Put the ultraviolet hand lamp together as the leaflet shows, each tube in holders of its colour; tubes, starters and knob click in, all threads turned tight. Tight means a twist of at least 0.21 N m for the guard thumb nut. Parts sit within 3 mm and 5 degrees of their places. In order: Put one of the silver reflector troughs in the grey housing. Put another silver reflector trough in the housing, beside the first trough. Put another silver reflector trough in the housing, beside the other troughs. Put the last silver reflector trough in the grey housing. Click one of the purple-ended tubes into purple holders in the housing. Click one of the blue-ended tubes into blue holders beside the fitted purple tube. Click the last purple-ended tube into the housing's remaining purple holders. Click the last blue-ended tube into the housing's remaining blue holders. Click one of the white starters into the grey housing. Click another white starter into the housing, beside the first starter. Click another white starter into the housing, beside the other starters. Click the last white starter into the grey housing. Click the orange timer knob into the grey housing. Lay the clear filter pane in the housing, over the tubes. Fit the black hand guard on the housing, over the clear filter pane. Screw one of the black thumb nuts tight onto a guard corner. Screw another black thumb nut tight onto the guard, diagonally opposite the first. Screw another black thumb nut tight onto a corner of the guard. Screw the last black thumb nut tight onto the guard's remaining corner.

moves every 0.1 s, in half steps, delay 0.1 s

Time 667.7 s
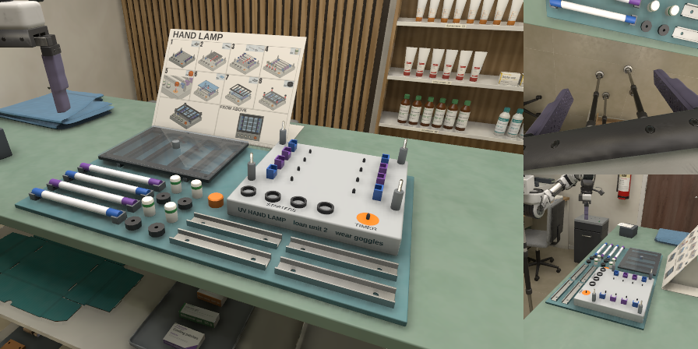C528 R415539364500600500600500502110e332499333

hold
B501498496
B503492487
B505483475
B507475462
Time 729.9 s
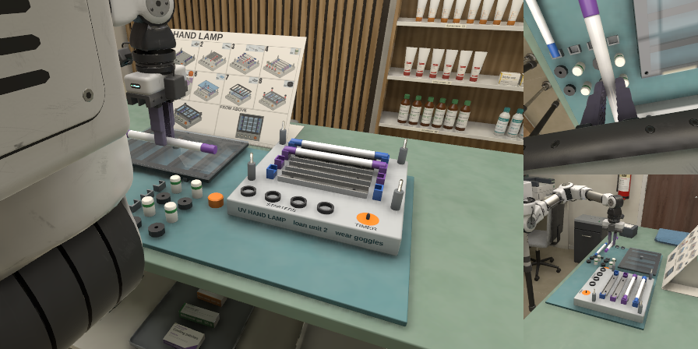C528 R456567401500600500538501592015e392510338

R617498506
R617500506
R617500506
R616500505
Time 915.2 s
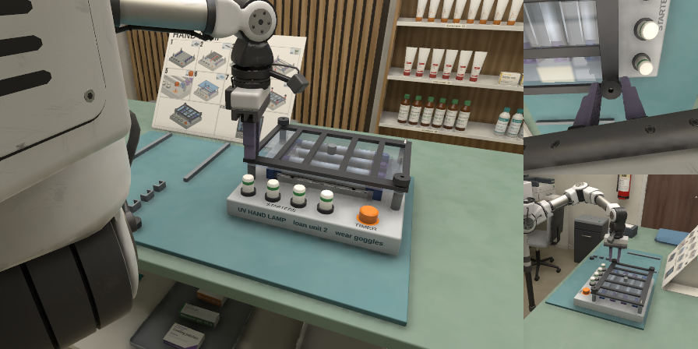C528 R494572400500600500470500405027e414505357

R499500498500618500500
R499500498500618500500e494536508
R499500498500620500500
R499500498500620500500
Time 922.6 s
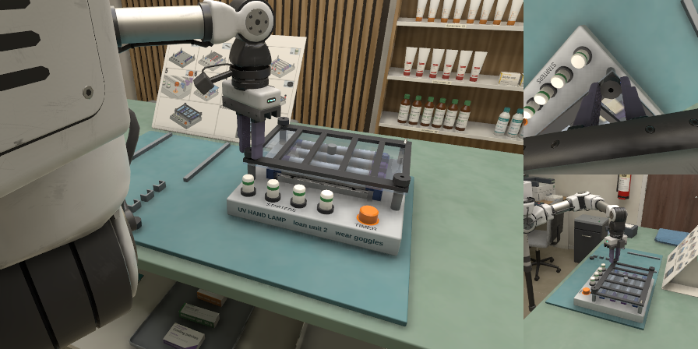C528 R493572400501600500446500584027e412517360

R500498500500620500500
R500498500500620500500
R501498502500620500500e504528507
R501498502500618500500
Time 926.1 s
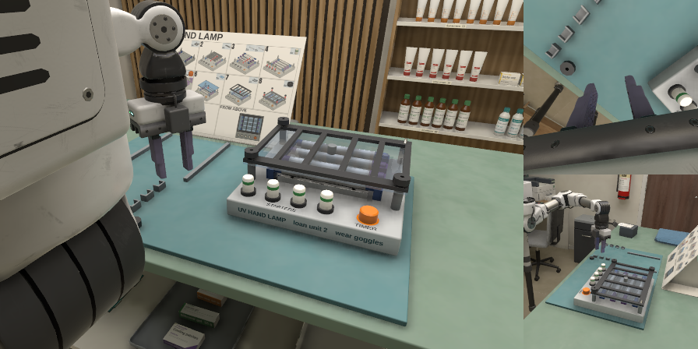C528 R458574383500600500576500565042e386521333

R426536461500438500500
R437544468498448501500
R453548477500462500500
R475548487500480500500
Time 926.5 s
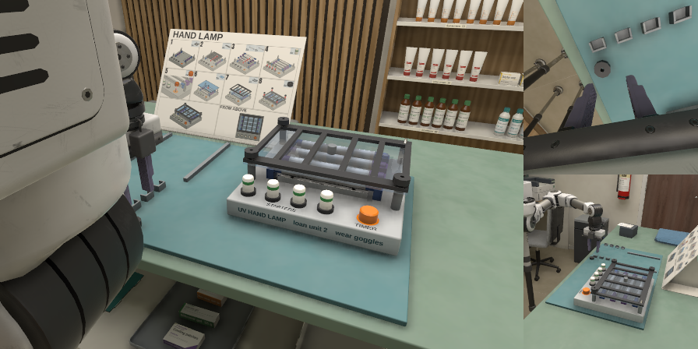C528 R444582376500600500544500590042e377524316

R490536495
R499518498
R500504500500500500500
hold
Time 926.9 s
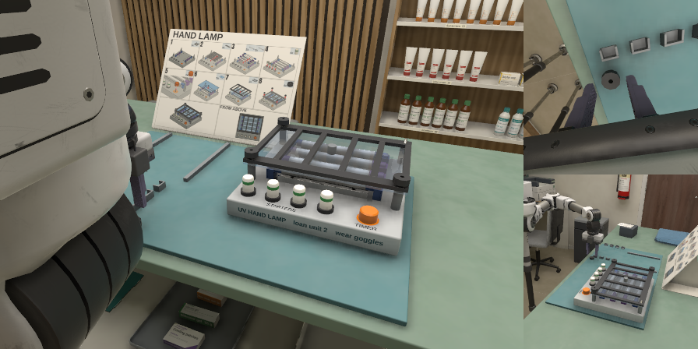C528 R442588374501600500539500592042e376527312

hold
R500512500
R498524501498498501500
R500532500
R500528500
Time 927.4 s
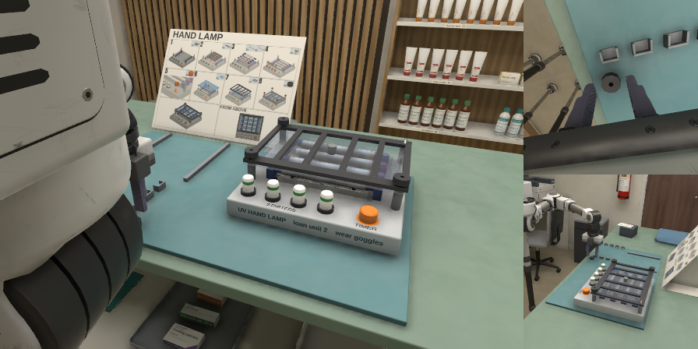C528 R442592375500600499538500592042e376529313

R500518500
R500506500
hold
R500500500500500500493
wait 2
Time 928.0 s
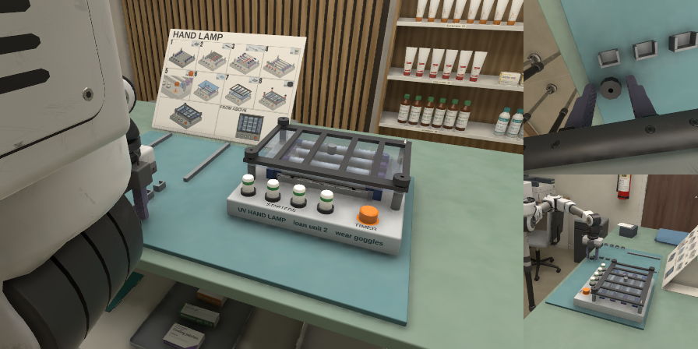C528 R442595375500600500538500592042e376530313

hold
R500500500500500500493
hold
R500500500500500500493
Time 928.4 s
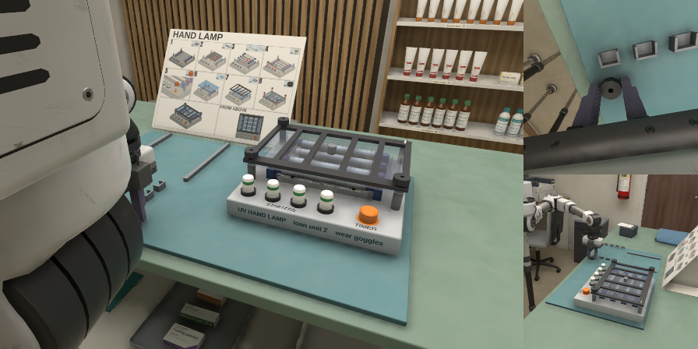C528 R442595375500600499538500592028e376530313

hold
R500500500500500500493
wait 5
R498502501
hold
hold
R500478500
R500452500
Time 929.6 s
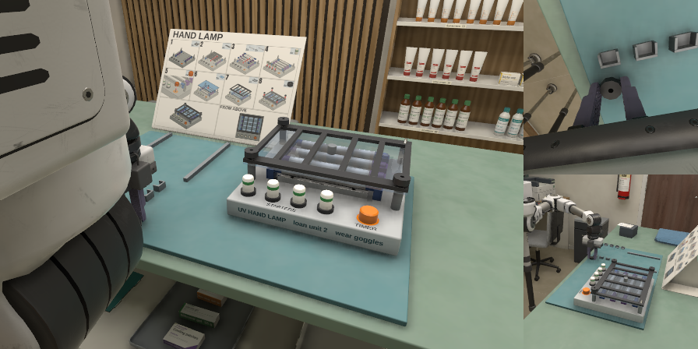C528 R442595375500600499538501592027e376530313

R500426500
R500412500
R507406502499494498500
R518410505499486498500
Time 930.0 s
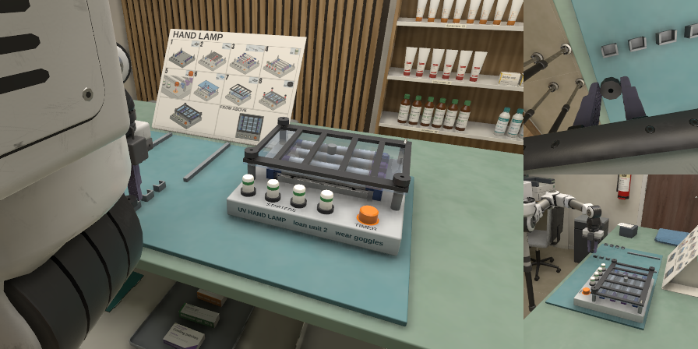C528 R442581375500600500538500592027e376523312

R546430516500466500500
R571454526500446500500
R590478530500432500500
R597492532500426500500
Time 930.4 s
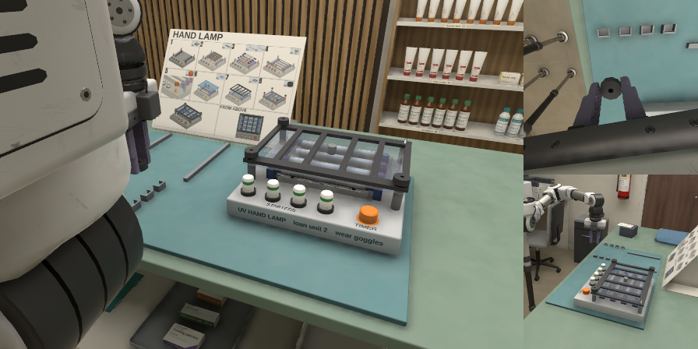C528 R450566377500600499516501599027e381513319

R600496532502422499500
R600496535502422499500e560490586
R600496535502422499500e564504588
R601498533500422500500e568512587
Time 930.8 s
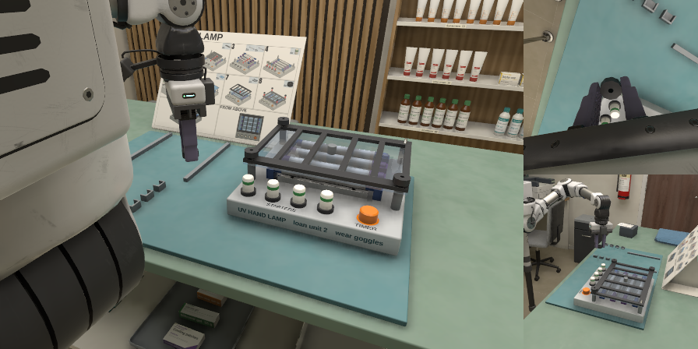C528 R470565384500600499463501593027e393505337

R600496532500422500500e574500576
R600496532502422499500e579504572
R598496533502422499500e581508568
R598498533500422500500e587500559
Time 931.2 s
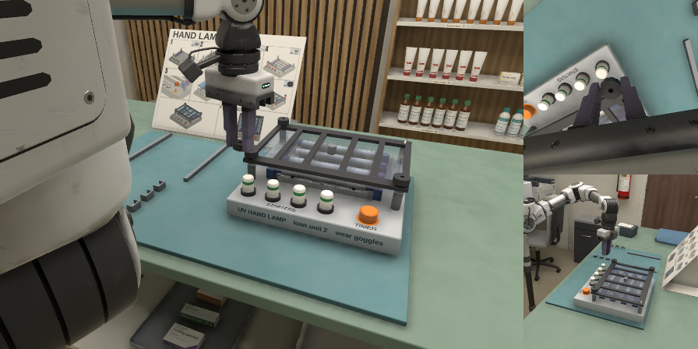C528 R491564391500600499419501559027e409506354

R598498533500422500500e590488548
R600494532503422500500e593496546
R600494532503422500500e592510544
R600498532502422499500e594508537
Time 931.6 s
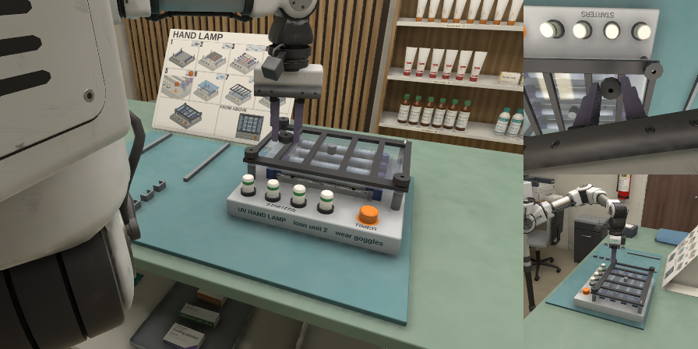C528 R512563398500600499400500508027e427505365

R598498533500422500500
R598496533500422500500
R600494532502422499500
R598496533503424500500
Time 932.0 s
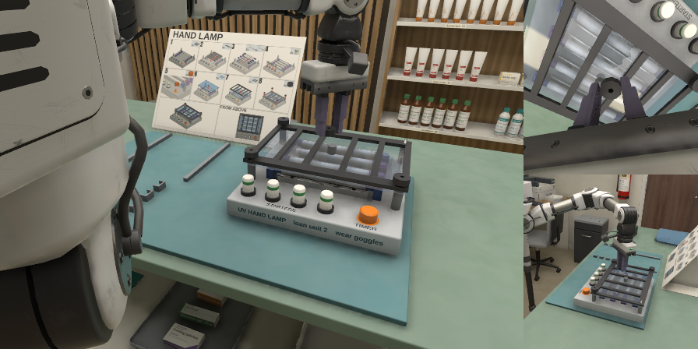C528 R532563405500600499411499454027e448506371

R598496533503424500500
R598496533502422499500
R598496533502422499500
R597498532500424500500
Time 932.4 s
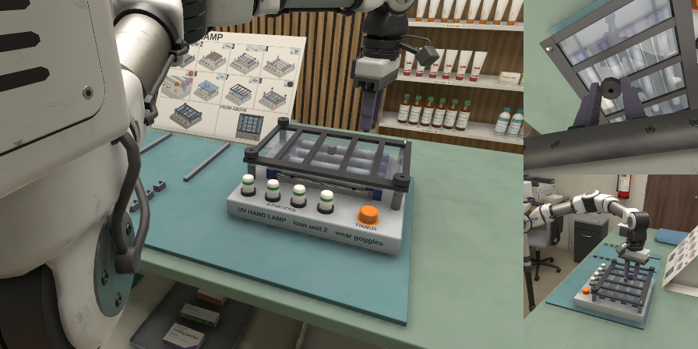C528 R553562411500600499449499414027e471506372

R590508530500430500500
R573520526502440499500
R546534519503462500500
R521540511503482500500
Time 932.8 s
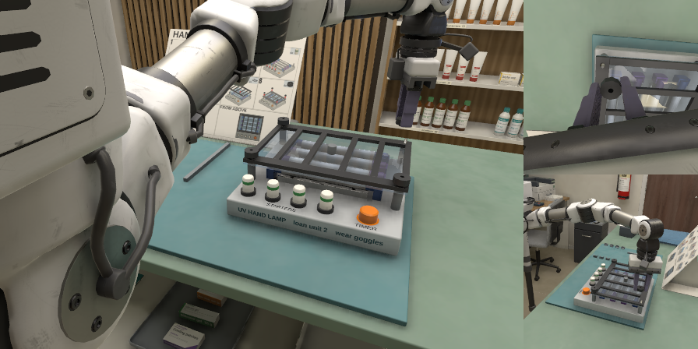C528 R571564417500600499496499400027e496512368

R505530503
hold
hold
hold
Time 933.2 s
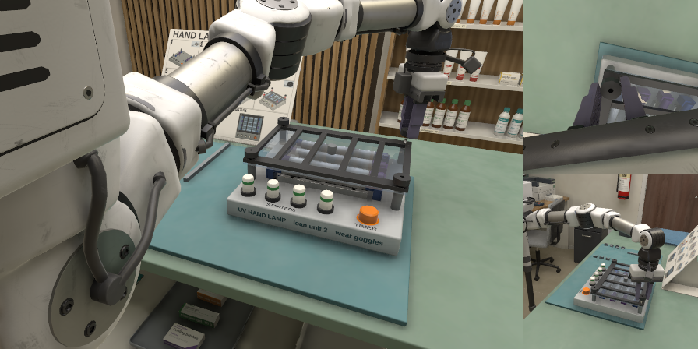C528 R574569418500600500504500400027e499515367

R501504502
R500506503
R500510500
R500510500
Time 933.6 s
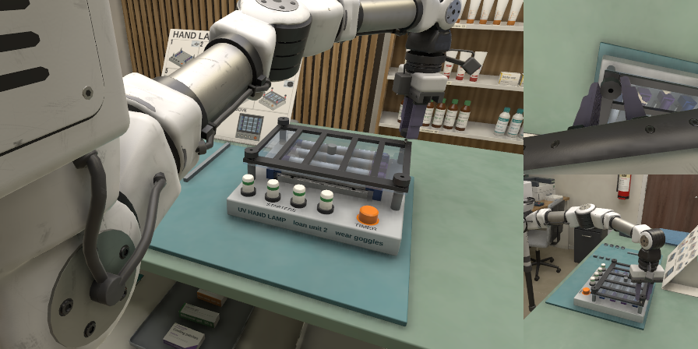C528 R574570418500600500504500400027e500515367

R500512500
R500512500499508498500
R500508500500546500500
R500504500500588500500
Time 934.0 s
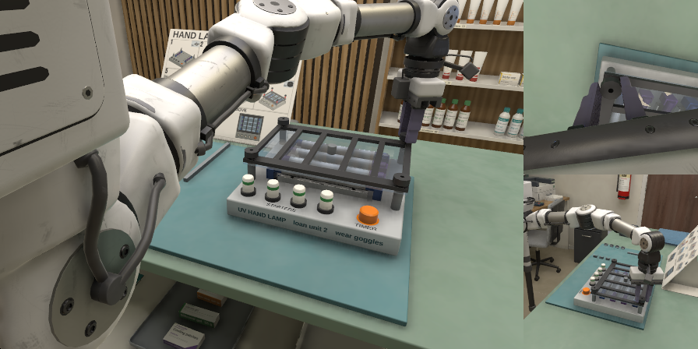C528 R574572418501600500499500400027e499516368

R499504498500612500500
R499504498500618500500
R499504498500620500500
R499504498500620500500
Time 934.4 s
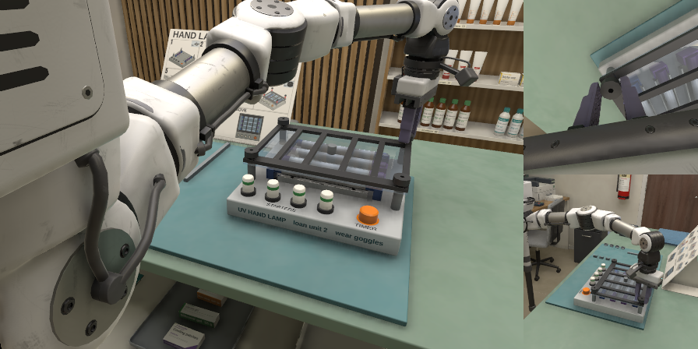C528 R574572418500600500429500429027e498517368

R499504498500618500500
R497504500500618500500
R497504500500618500500
R498504501500618500500
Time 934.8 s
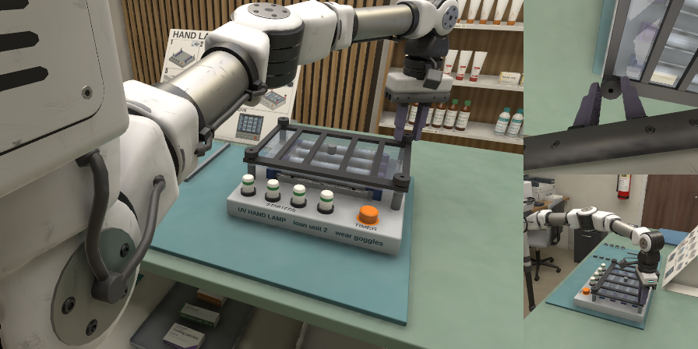C528 R574572418500600500400500505027e498518368

R498504501500618500500
R498504501500620500500
R498504501500620500500
R498504501500618500500
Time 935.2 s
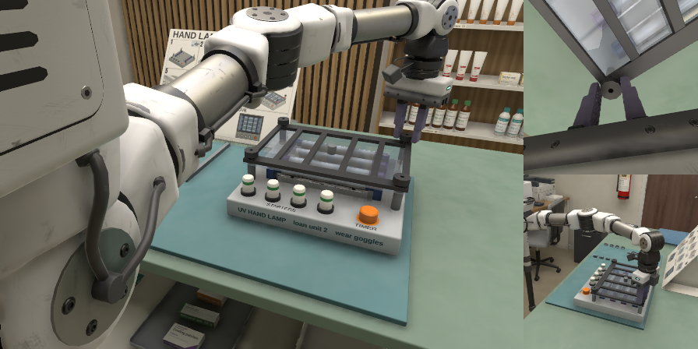C528 R573572418500600500437500578027e498519369

R498504501500618500500
R498502501500618500500
R498502501500618500500
R500502503500618500500
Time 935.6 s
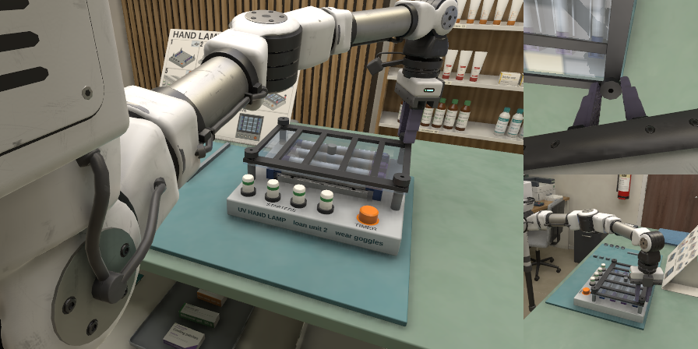C528 R573572418500600500515500599027e498520369

R500502503500618500500
R501502502500618500500
R501502502500618500500
R501502502499618498500
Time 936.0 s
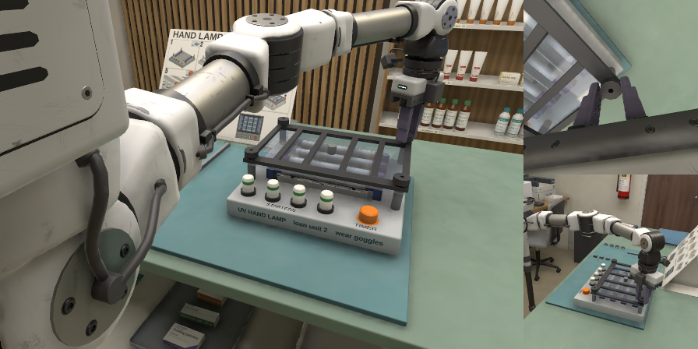C528 R573572419500600500584500555027e498521369

R501502502499618498500
R501502502500618500500
R500502500502618499500
R500502500502610499500
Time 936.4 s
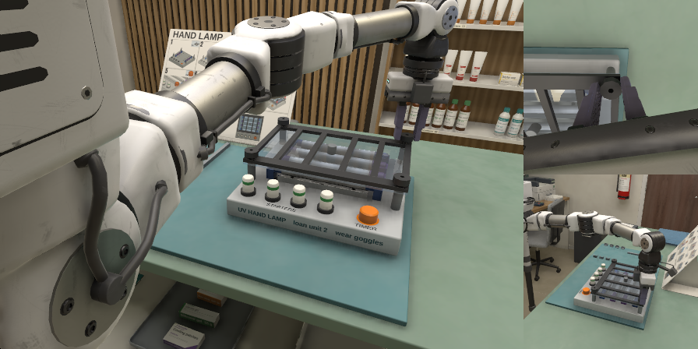C528 R574572419500600499597500474027e499522369

R500502500500570500500
R500502500500528500500
hold
hold
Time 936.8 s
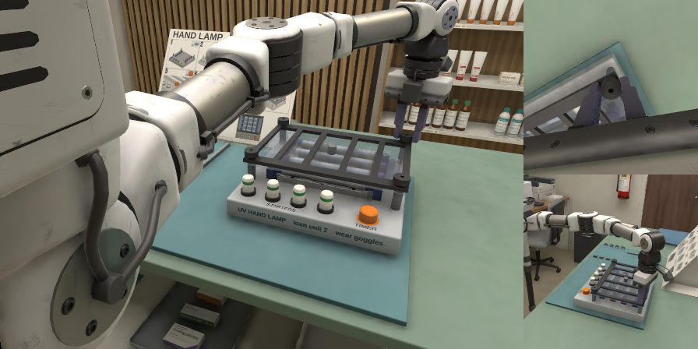C528 R574572419500600500578499437027e499522369

R500502500500500500510
R500502500500500500508
hold
hold
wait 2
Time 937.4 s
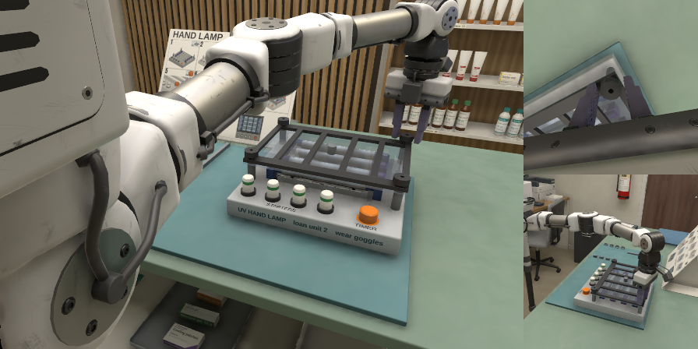C528 R574572419500600500578500437035e499522369

R500500500500492500500
R500500500500452500500
R500500500500410500500
R500500500500388500500
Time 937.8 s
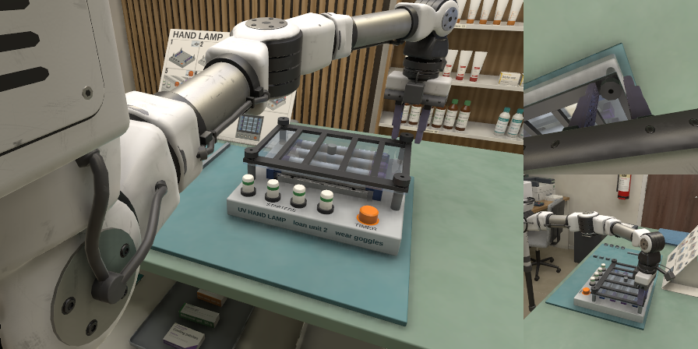C528 R574573419500600500589500455035e499522369

R498500501500382500500
R498500501500382500500
R500500500499382498500
R500500500499382498500
